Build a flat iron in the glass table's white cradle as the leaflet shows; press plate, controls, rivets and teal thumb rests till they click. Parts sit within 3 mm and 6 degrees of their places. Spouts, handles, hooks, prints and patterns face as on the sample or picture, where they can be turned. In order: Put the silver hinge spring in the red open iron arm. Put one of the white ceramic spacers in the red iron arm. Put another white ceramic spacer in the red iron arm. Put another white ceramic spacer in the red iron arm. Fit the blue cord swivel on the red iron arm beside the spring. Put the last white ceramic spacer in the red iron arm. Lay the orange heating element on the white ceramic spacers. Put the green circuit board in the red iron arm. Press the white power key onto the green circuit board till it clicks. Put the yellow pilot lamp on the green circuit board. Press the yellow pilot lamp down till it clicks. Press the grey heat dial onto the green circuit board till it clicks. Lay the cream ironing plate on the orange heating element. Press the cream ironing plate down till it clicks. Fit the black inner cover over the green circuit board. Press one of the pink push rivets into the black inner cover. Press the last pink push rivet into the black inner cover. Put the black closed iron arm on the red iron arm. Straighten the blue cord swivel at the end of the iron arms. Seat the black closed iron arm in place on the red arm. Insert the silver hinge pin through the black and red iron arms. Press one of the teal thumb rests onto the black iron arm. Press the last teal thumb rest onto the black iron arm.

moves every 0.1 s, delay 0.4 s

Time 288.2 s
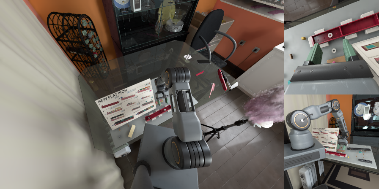C557 R549687347521574436405500468059e542581330 E512558

R500517500500500500496
R500515500500500500497
R500510500
R500504500501500500497
hold
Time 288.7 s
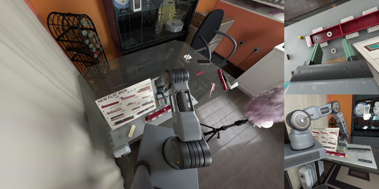C557 R549691347521574436405500468055e542584331 E512558

R500500500500500500497
hold
R500500500500500500497
hold
R500500500500500500497
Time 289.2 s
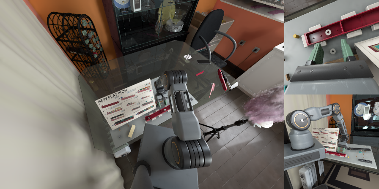C557 R549695347521574437405500468047e542587332 E512558

hold
R500500500500500500497
hold
R500500500500500500497
hold
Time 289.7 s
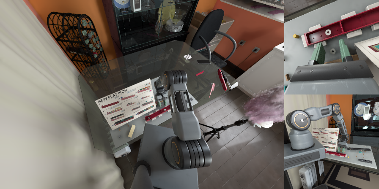C557 R549695347521574436405500468041e542588332 E512558

R500500500500500500497
hold
R500499500500500500497
hold
R500500500500500500497
